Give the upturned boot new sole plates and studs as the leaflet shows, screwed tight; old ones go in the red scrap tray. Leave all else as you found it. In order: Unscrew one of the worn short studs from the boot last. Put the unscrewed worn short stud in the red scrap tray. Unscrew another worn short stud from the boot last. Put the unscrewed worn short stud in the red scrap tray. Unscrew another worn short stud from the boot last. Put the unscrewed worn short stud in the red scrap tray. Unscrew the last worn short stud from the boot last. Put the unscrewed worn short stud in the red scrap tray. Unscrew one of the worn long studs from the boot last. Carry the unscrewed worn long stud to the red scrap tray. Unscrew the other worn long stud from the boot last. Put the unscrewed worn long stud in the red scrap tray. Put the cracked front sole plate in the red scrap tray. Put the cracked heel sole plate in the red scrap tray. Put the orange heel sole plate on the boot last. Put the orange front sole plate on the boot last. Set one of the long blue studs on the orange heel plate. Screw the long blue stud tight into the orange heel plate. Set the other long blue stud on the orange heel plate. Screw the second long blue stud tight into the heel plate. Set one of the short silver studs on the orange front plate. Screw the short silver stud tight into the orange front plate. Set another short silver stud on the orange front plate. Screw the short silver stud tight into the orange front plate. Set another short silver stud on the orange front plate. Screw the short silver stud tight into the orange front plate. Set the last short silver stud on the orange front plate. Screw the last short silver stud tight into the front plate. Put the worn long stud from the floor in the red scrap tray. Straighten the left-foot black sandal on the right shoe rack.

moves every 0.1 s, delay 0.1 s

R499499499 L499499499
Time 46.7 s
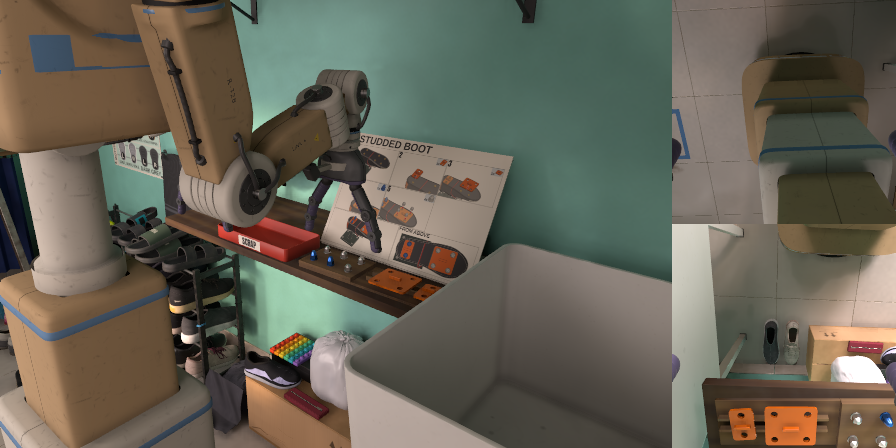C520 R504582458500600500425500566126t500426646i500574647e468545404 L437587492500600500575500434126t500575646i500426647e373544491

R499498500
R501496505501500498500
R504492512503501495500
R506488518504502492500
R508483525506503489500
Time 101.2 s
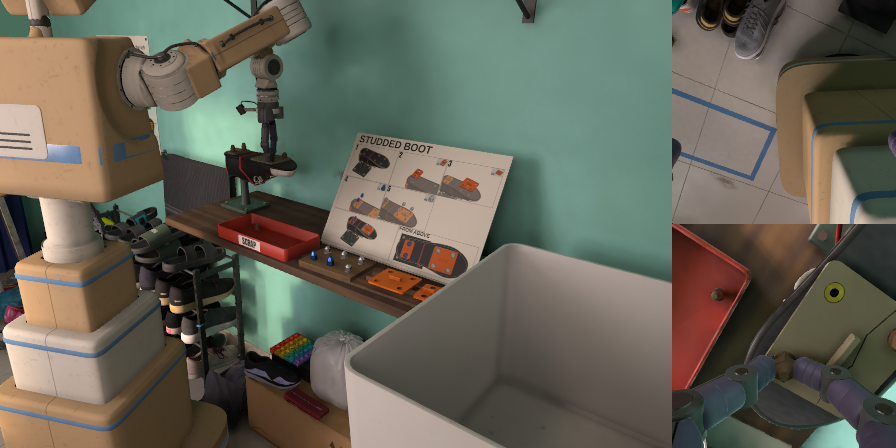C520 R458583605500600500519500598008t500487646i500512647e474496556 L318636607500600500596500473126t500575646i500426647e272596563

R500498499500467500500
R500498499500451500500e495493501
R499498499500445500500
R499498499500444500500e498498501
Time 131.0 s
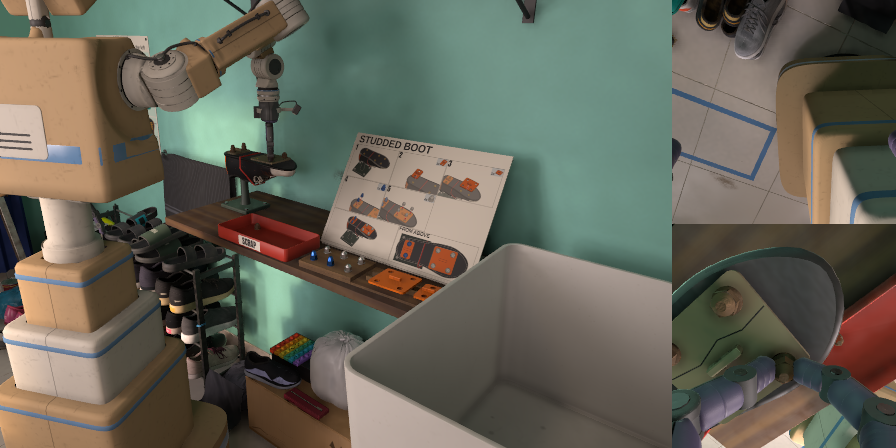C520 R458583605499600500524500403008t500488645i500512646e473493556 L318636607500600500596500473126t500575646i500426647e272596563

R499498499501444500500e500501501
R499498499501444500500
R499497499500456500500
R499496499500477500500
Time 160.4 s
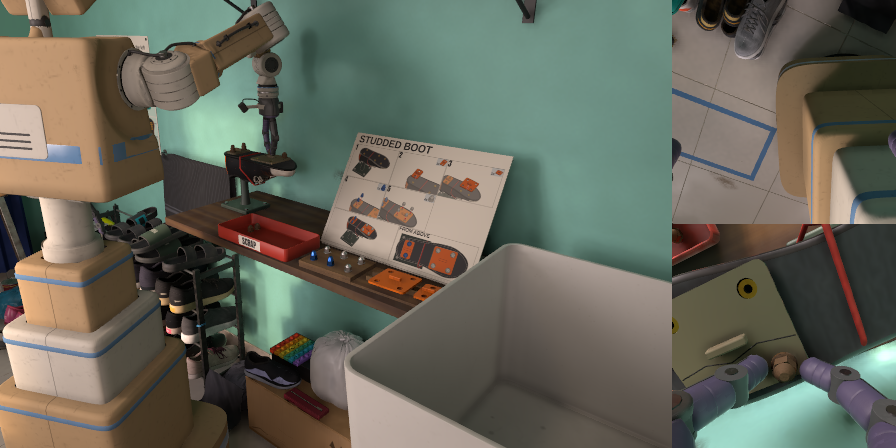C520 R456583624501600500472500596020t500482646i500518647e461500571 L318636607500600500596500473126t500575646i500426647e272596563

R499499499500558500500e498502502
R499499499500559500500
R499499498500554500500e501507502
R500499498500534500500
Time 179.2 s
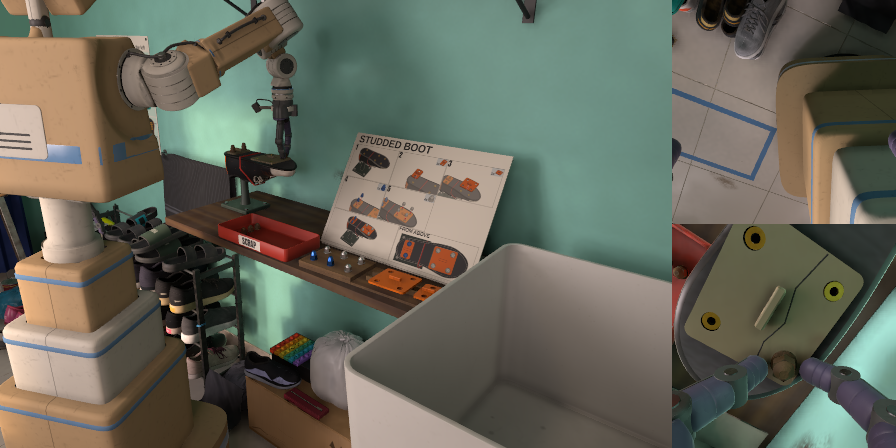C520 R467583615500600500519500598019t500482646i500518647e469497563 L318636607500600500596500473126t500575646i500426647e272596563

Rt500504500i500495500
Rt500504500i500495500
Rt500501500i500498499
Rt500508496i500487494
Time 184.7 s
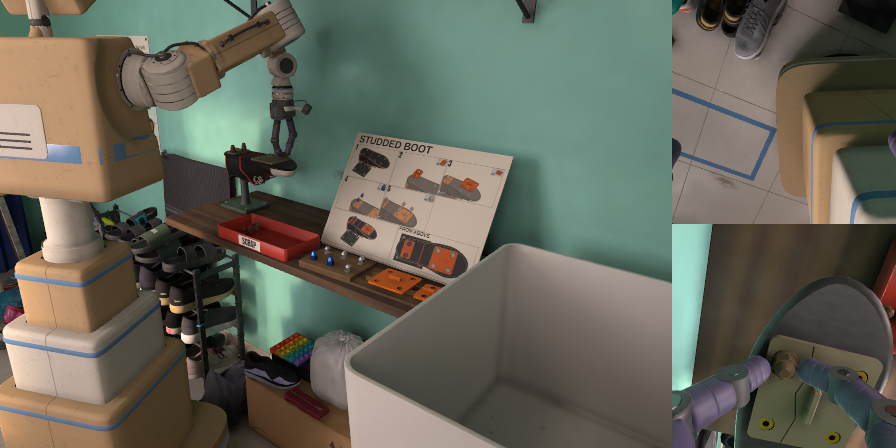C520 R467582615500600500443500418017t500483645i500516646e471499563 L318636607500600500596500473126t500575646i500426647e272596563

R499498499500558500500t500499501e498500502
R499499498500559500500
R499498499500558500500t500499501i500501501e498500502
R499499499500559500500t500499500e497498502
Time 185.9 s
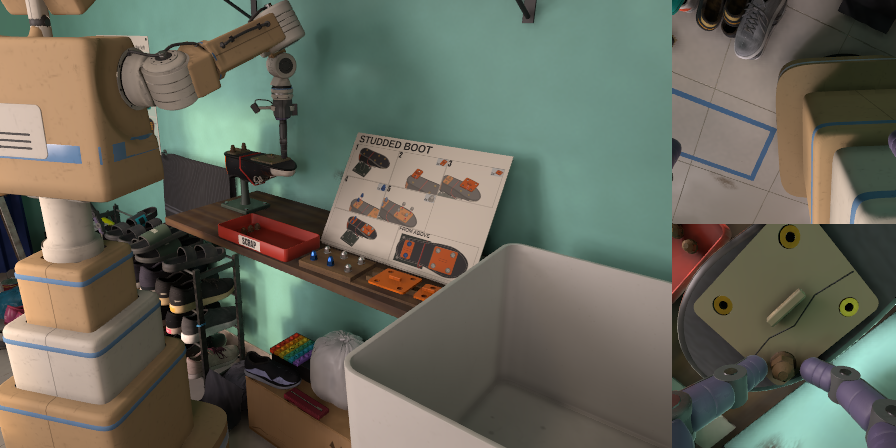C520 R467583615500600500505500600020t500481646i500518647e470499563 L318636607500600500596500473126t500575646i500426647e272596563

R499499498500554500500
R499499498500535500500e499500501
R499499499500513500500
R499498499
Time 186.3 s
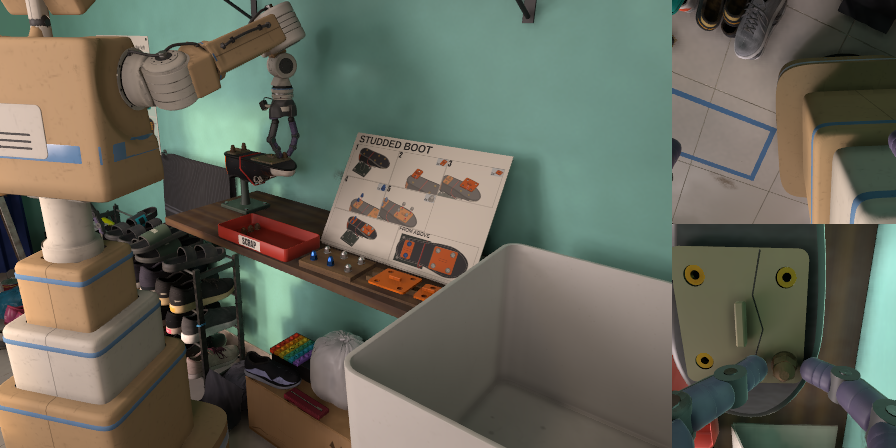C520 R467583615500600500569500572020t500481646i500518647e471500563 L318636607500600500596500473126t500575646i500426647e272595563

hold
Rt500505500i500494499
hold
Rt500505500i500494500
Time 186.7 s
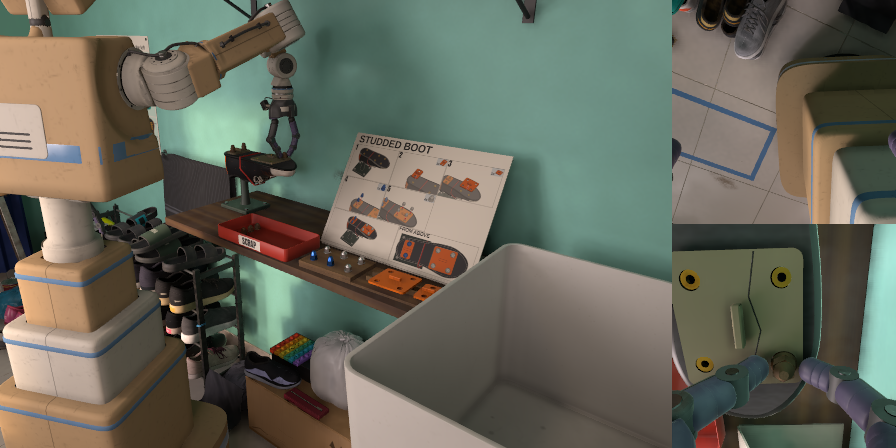C520 R467583615500600500570500571015t500484646i500516647e471500563 L318636607500600500596500473126t500575646i500426647e272595563

Rt500505500i500495500
Rt500504499i500494498
Rt500511495i500484492
Rt500517491i500474486
Rt500518490i500473485
R499498499500496500500t500519491i500473486
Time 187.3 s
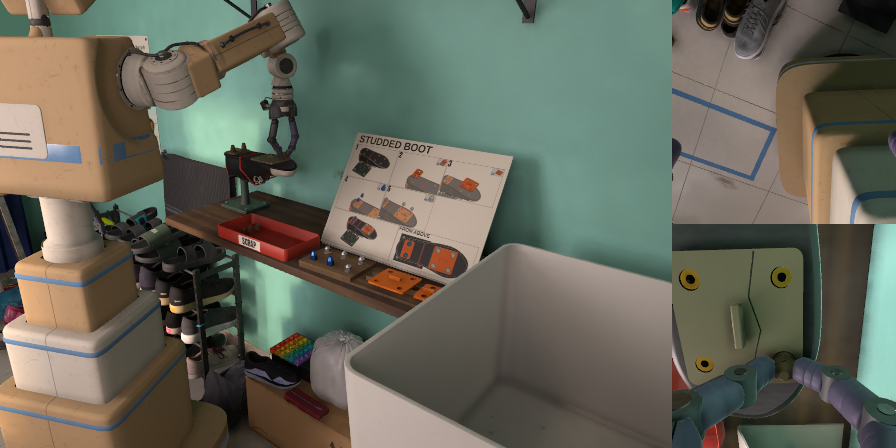C520 R467583615500600499570500571008t500487646i500512646e471500563 L318636607500600500596500473126t500575646i500426647e272595563

R499498499500476500500
R499498499501454500500
R499498499501443500500
R499498499500441500500e493490501
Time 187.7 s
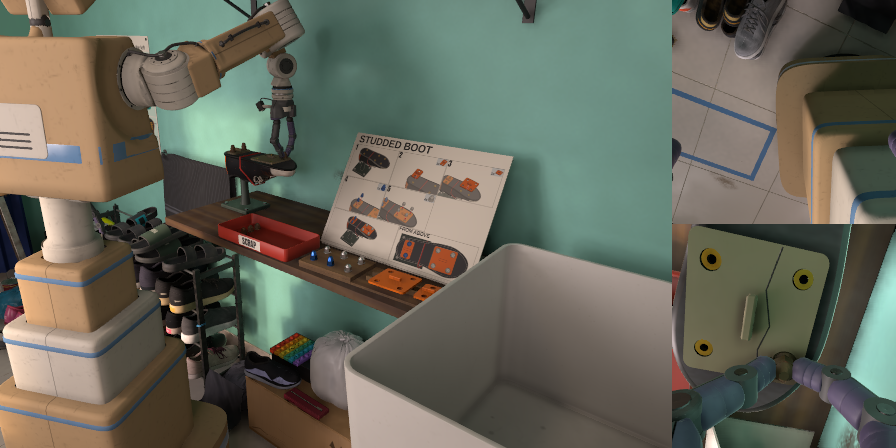C520 R467583615500600500543500590008t500488646i500512646e470499563 L318636607500600500596500473126t500575646i500426647e272595563

R499498499500440500500
R499498499500441500500e497497501
R499498499500441500500e499502502
R499498499500441500500e500504502
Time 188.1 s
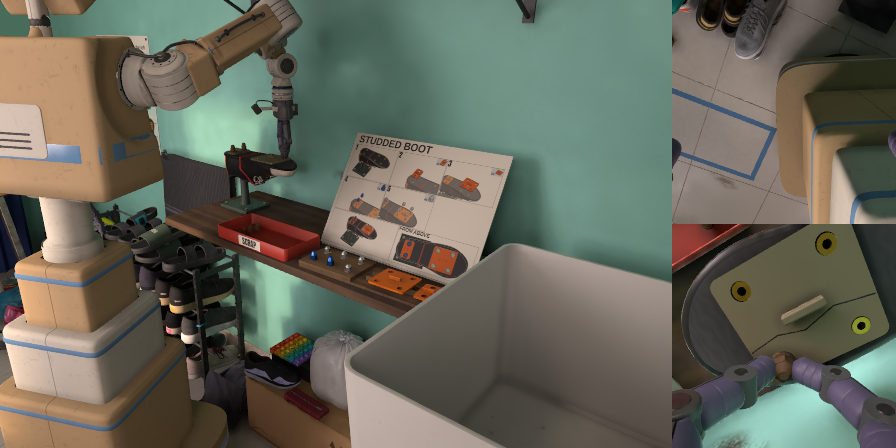C520 R467583615500600500458500591008t500487646i500512646e469495562 L318636607500600500596500473126t500575646i500426647e272595563

R499498499500441500500
R499498499501442500500e499501502
R499498499501441499500
R499498499500441500500e498501502
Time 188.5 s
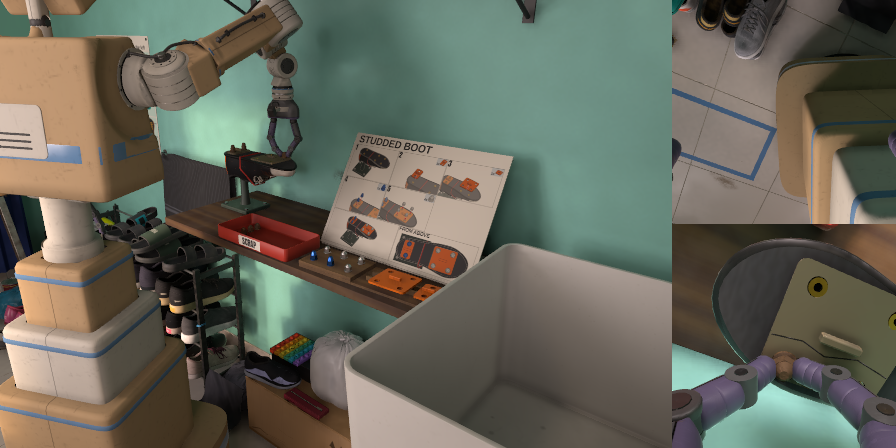C520 R467583615500600500403500526008t500488646i500512646e469496562 L318636607500600500596500473126t500575646i500426647e272596563

R499498499500441500500e499503503
R499498499500441500500
R499498499500441499500e498501502
R499498499500440499500
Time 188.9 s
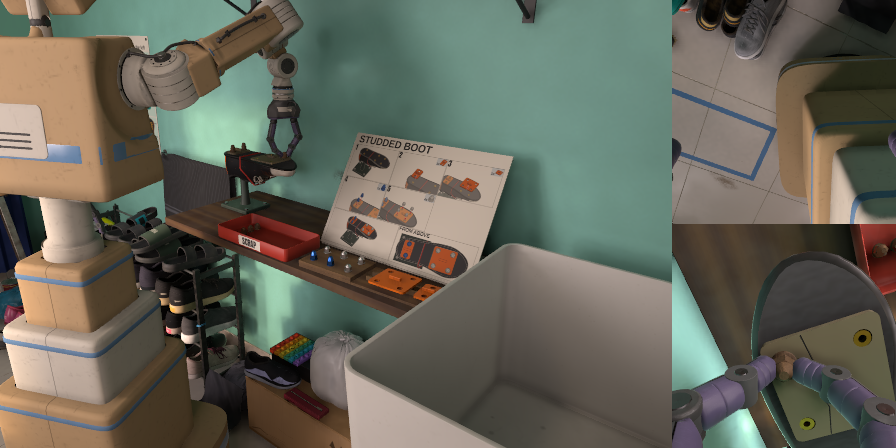C520 R467583615499600500417499444008t500488646i500512646e469496562 L318636607500600500596500473126t500575646i500426647e272595563

R499498499500440500500e499502502
R499498499500440500500
R499498499500441500500e498500502
R499498499501441500500e500502502
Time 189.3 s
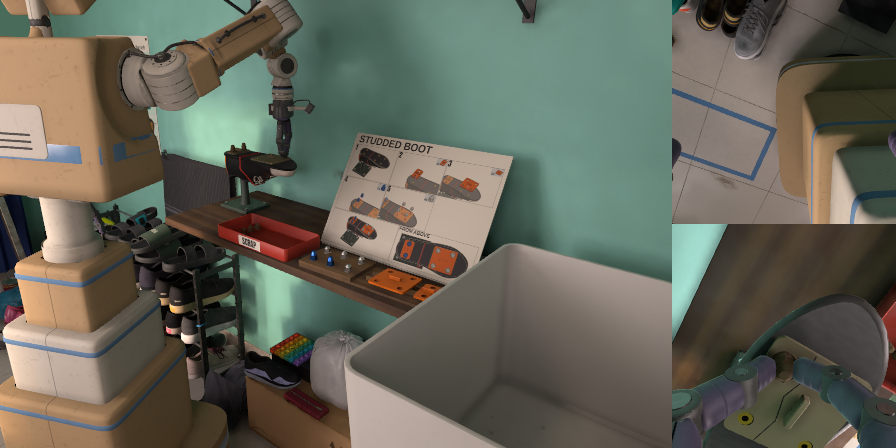C520 R467583615500600500491500400008t500488646i500512646e469496563 L318636607500600500596500473126t500575646i500426647e272596563

R499498499500441500500
R499498499500440500500e498500502
R499498499500440500500e500503501
R499498499500444500500
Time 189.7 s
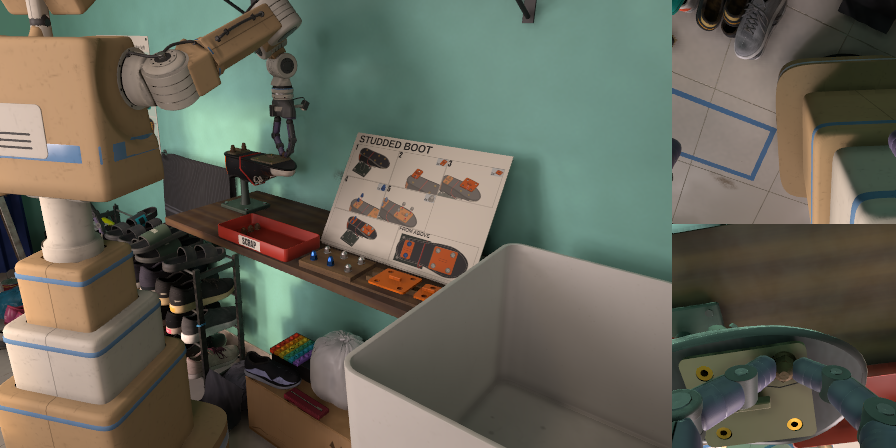C520 R467583615500600500570500428008t500488646i500512646e468495563 L318636607500600500596500473126t500575646i500426647e272595563

R499498499500465500500
R499498498500487500500
hold
hold
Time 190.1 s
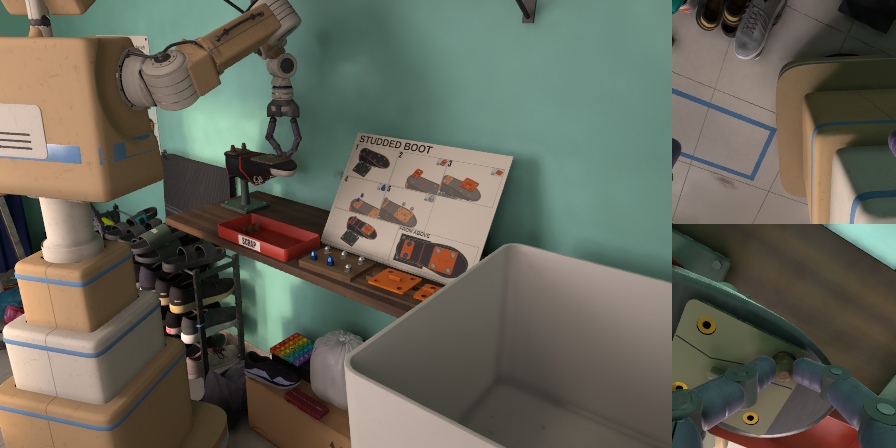C520 R467583615500600499597500474008t500488646i500512646e468495563 L318636607500600500596500473126t500575646i500426647e272596563

Rt500514494i500479490
R499498499500501500500t500505498i500492497
R499498499500504500500t500499500i500501500
R499498499500511500500t500497500i500503500
R499498499500529500500t500496500i500504500
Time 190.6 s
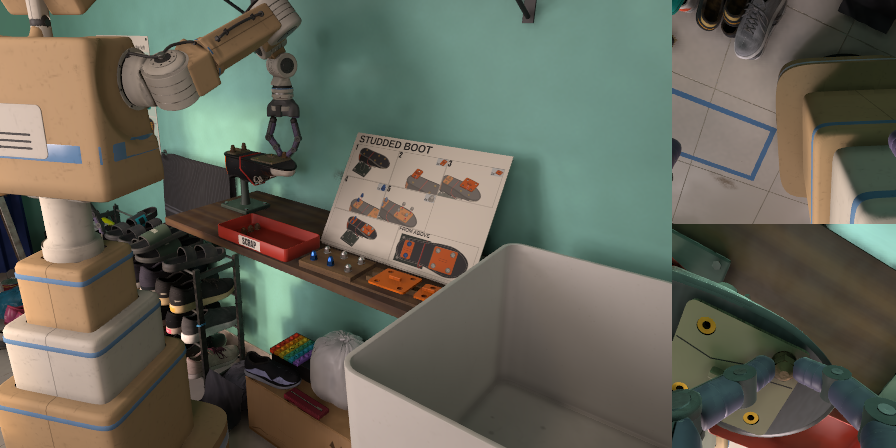C520 R467582615500600499596500472010t500487646i500513647e468495563 L318636607500600500596500473126t500575646i500426647e272596563

R499499499500547500500
R499499499500556500500
R499498498500559500500
R500498498500559500500t500499500i500501500e501504501
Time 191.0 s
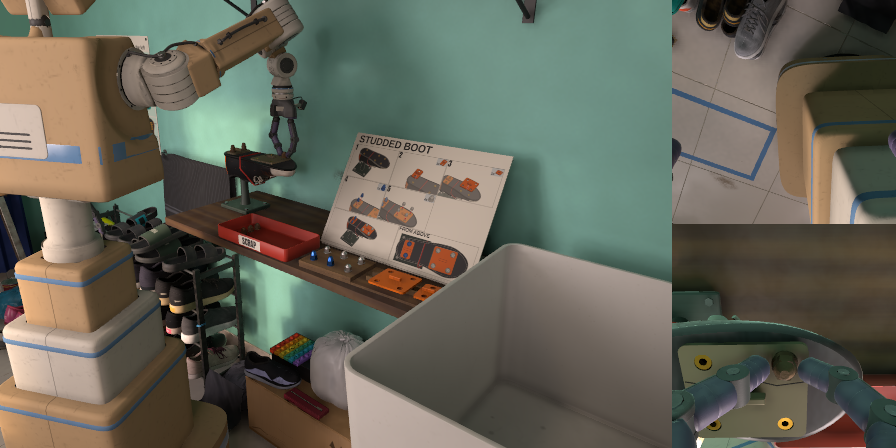C520 R467582615500600499572500431017t500483646i500517647e470498563 L318636607500600500596500473126t500575646i500426647e272596563

R499499499500557500500
R499499499500557499500e498500502
R499499499500558499500e497498502
R499498499500559500500
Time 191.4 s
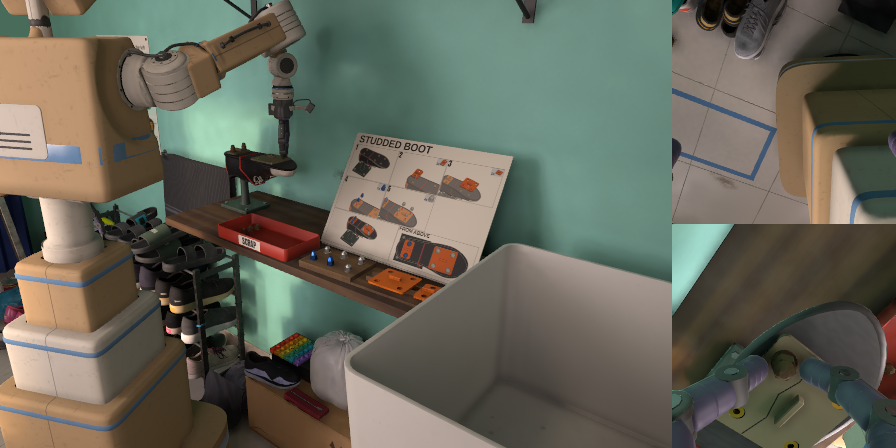C520 R467583615500600500484500401019t500482646i500517647e471499563 L318636607500600500596500473126t500575646i500426647e272596563

R499499499500559500500e498500502
R499499499500559500500
R499498499500558500500e498500502
R499499498500559500500
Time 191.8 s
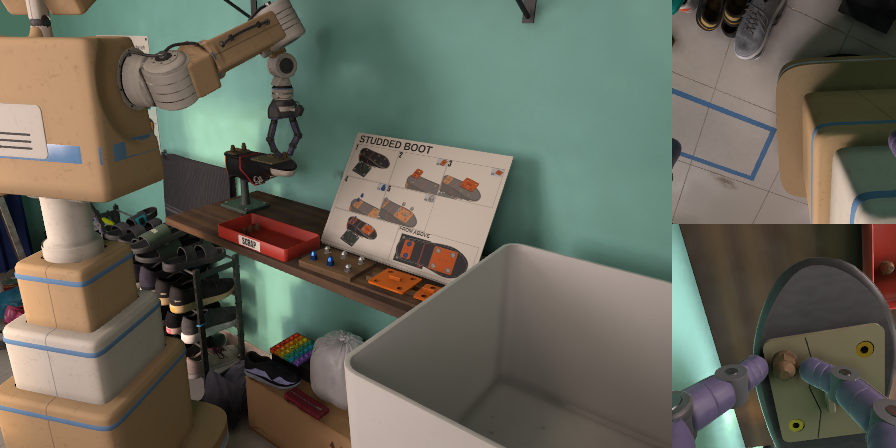C520 R467582615500600500415500448019t500482646i500518647e471499563 L318636607500600500596500473126t500575646i500426647e272595563

R499498499500559500500e498499501
R499499499500559500500e497498502
R499498499500559500500e498499501
R499499499500559500500e499502502
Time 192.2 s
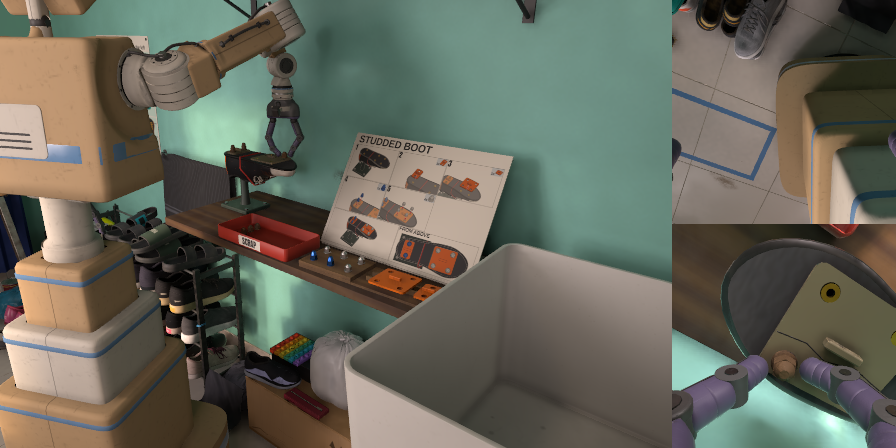C520 R467582615500600500405500531019t500482646i500518647e471499563 L318636607500600500596500473126t500575646i500426647e272596563

R499499499500558500500e499502502
R499498499500559500500e498500502
R499498499500559500500e498501502
R499498499500559500500e498500501
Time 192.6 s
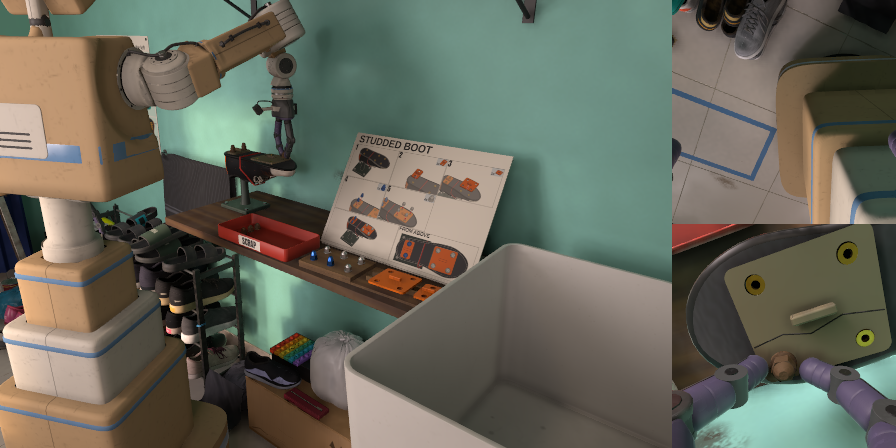C520 R467583615500600500452500588019t500482646i500518647e470499563 L318636607500600500596500473126t500575646i500426647e272595563

R499499499500558500500
R499499499500559500500e501506502
R500499498500555500500e499501502
R499499498500534500500
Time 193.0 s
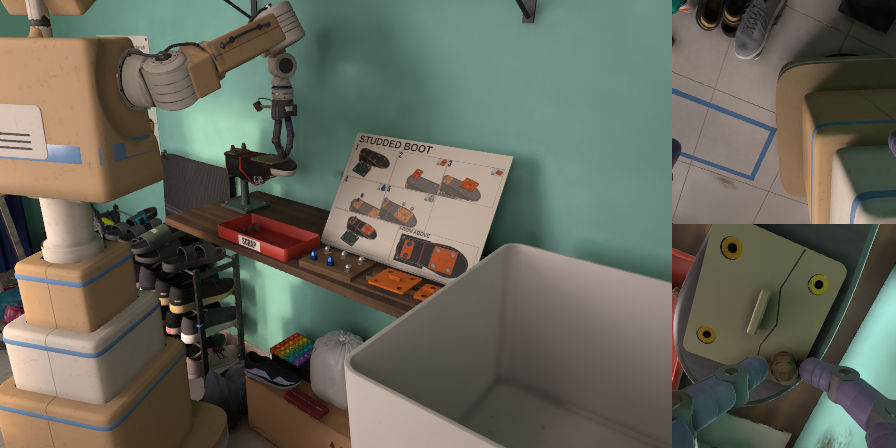C520 R467583615500600500546500589019t500482646i500518647e471500563 L318636607500600500596500473126t500575646i500426647e272596563

hold
R499498499
hold
Rt500505500i500495500
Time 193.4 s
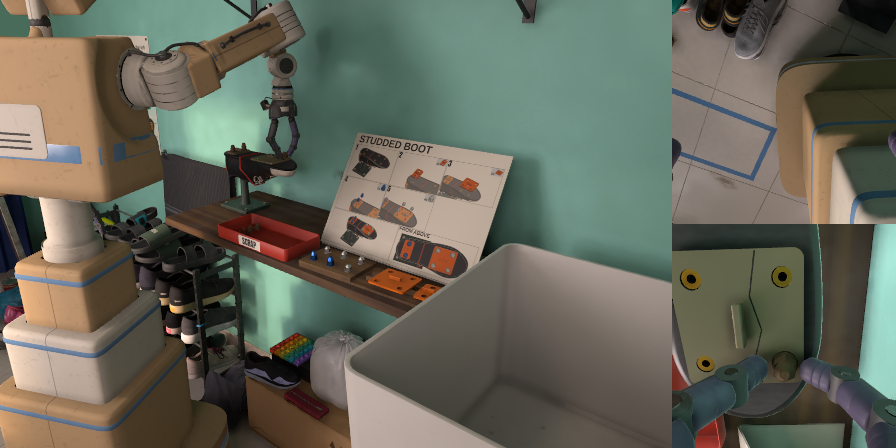C520 R467583615500600499570501571019t500482646i500518647e471500563 L318636607500600500596500473126t500575646i500426647e272596563

hold
Rt500505500i500495500
R499499499t500505500i500495500
Rt500504498i500493497
Rt500511495i500483492
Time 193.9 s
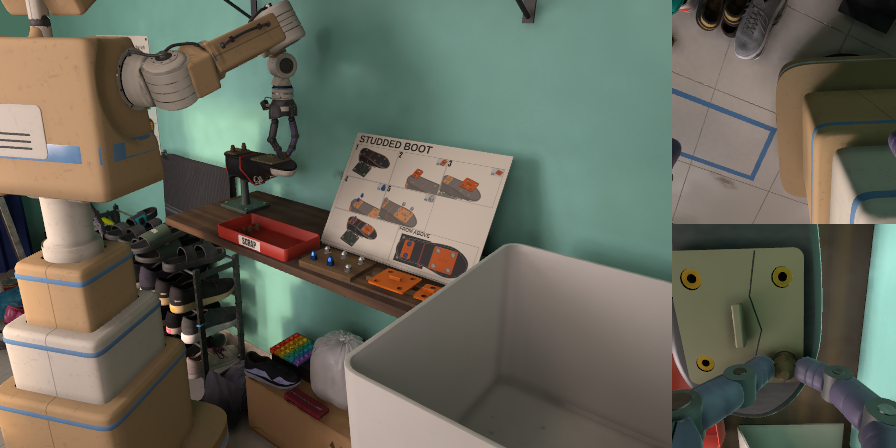C520 R467583615500600500570501571010t500487647i500514647e471500563 L318636607500600500596500473126t500575646i500426647e272596563

Rt500517491i500473486
Rt500519490i500473485
R499498499500496500500i500473486
R499498499501476500500
R499498499501454500500t500518491
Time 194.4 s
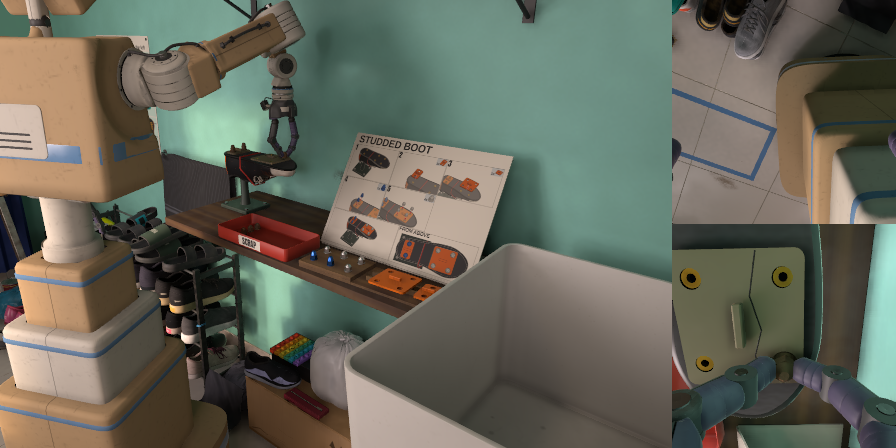C520 R467583615500600499569501573008t500488645i500512646e471500563 L318636607500600500596500473126t500575646i500426647e272596563

R499498499500443500500e494490500
R499498499500441499500
R499498499500442499500
R499498499500441500500e498500502
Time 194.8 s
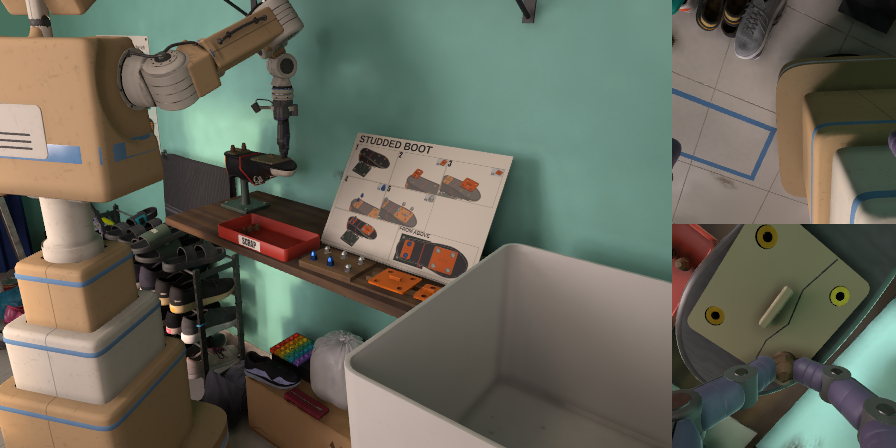C520 R467583615500600500511500599008t500488645i500512646e469496562 L318636607500600500596500473126t500575646i500426647e272596563

R499498499500441500500
R499498499500441500500e499501502
R499498499500440500500
R499498499500440500500e499502502
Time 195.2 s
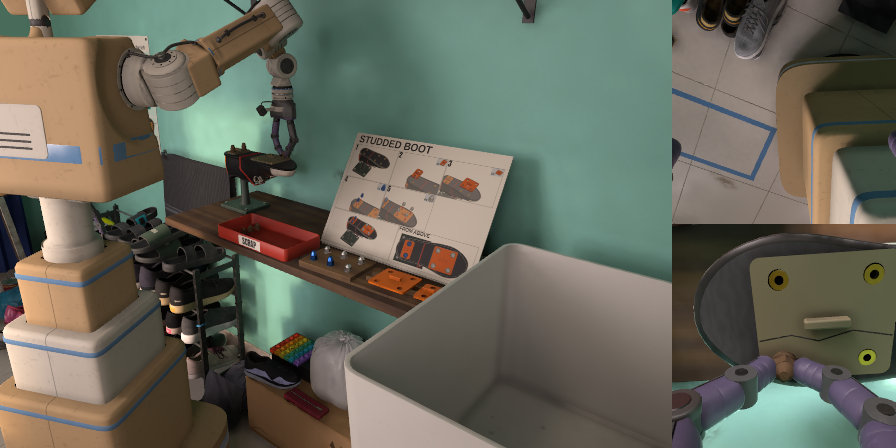C520 R467583615500600500424500565008t500488645i500512646e469496562 L318636607500600500596500473126t500575646i500426647e272595563

R499498499500441500500
R499498499500441500500e499502502
R499498499500440500500e499502502
R499498499500440500500
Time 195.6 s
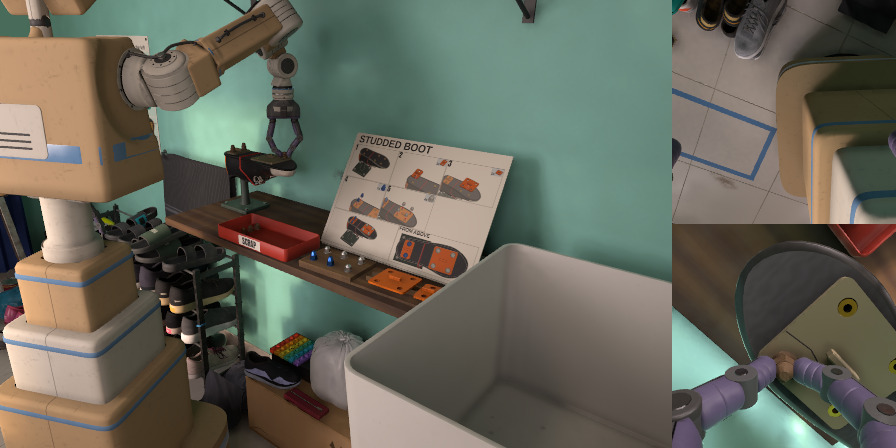C520 R467583615500600500401500483008t500488645i500512646e469496562 L318636607500600500596500473126t500575646i500426647e272596563

R499498499500440499500e498501502
R499498499501442499500
R499498499500441500500e499502502
R499498499500440500500e499503503
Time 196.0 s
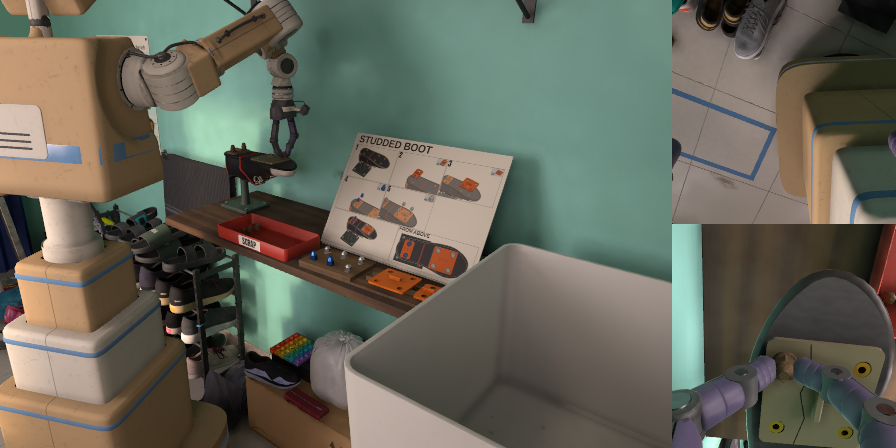C520 R467583615500600500449500414008t500488645i500512646e469496562 L318636607500600500596500473126t500575646i500426647e272596563

R499498499500442500500
R499498499500441500500e498500501
R499498499500440500500
R499498499500440500500e499501501
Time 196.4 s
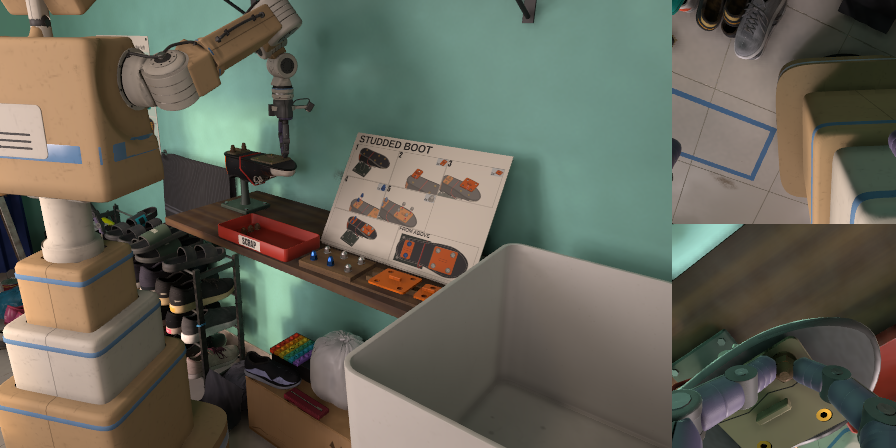C520 R467583615500600500522500403008t500488645i500512646e469496563 L318636607500600500596500473126t500575646i500426647e272596563

R499498499501441500500e501503501
R499498499500445500500
R499498499500465500500
R499498499500486500500
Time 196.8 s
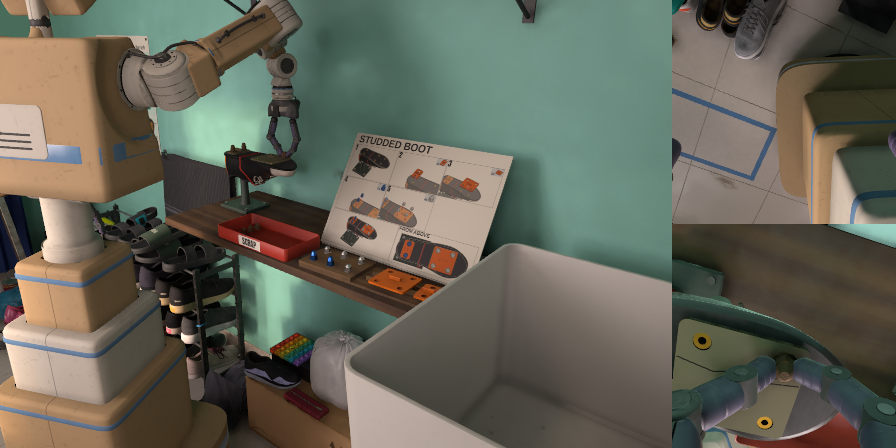C520 R467583615500600500593500463008t500488645i500512646e468495563 L318636607500600500596500473126t500575646i500426647e272596563

hold
hold
Rt500514494i500479490
R499498499500501500500t500505498i500492497
R499498499500504500500t500499500i500501500
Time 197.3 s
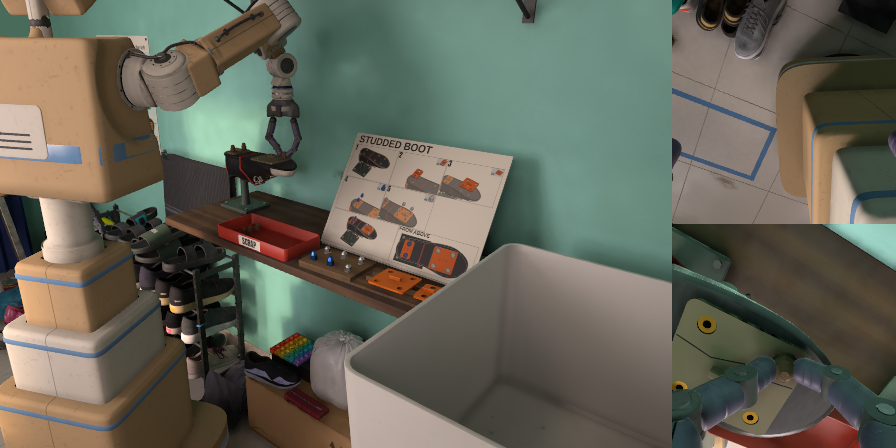C520 R467583615500600499597500474008t500488645i500512646e468495563 L318636607500600500596500473126t500575646i500426647e272596563

R499498499500511500500t500497500i500503500
R500498499500529500500t500496500i500504500
R500498499500547500500
R499499498500556500500
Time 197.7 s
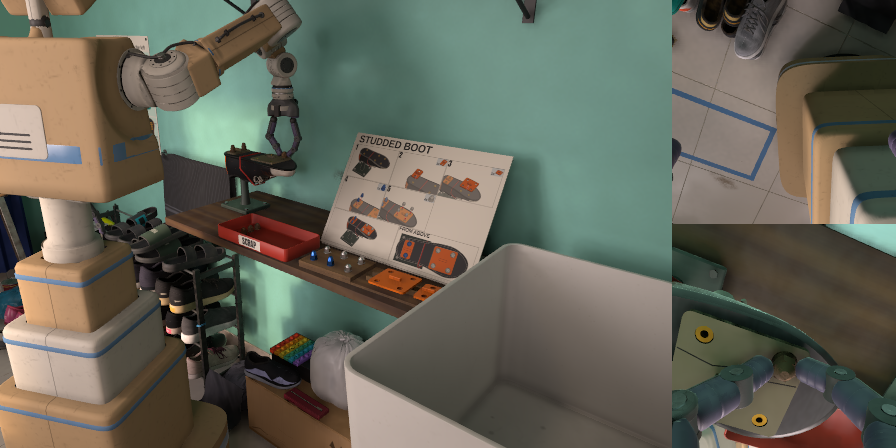C520 R467582615500600499589500454014t500484646i500515647e469496563 L318636607500600500596500473126t500575646i500426647e272596563

R499499498500558500500
R499499498500559500500t500499500i500501500e501504502
R499498499500558499500
R499498499500557499500e498500502
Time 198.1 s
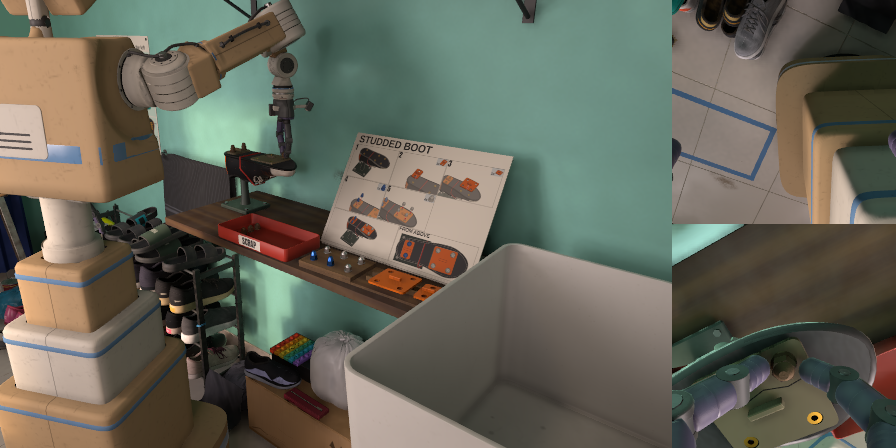C520 R467582615499600500525500403018t500483646i500517647e471499563 L318636607500600500596500473126t500575646i500426647e272596563

R499499499500558500500t500499500e498499501
R499498499500558500500
R499499499500559500500e498501502
R499499499500559500500
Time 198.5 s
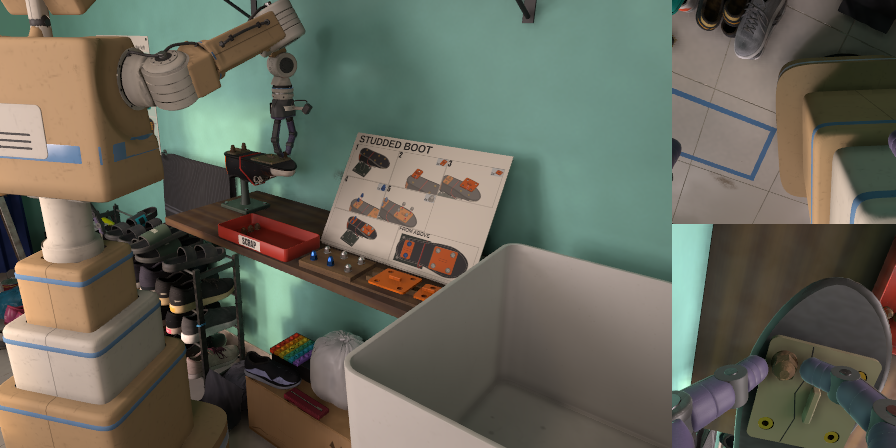C520 R467582615500600500444500417020t500482646i500518647e471499563 L318636607500600500596500473126t500575646i500426647e272596563

R499498499500559500500e498499502
R499499498500558500500
R499499499500558500500e498500502
R499499499500558500500
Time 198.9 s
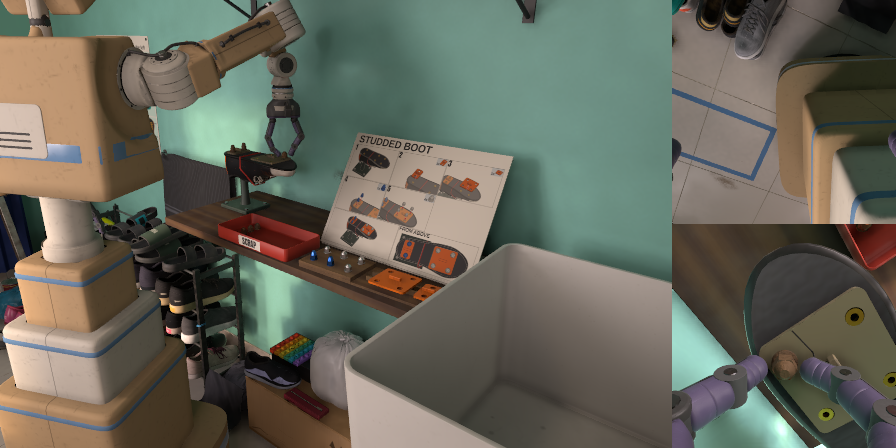C520 R467582615500600500402500479020t500481646i500518647e471499563 L318636607500600500596500473126t500575646i500426647e272595563

R499498499500558500500e498499501
R499499498500558500500e498498501
R499498499500558500500e498499501
R499498499500558500500e498500502
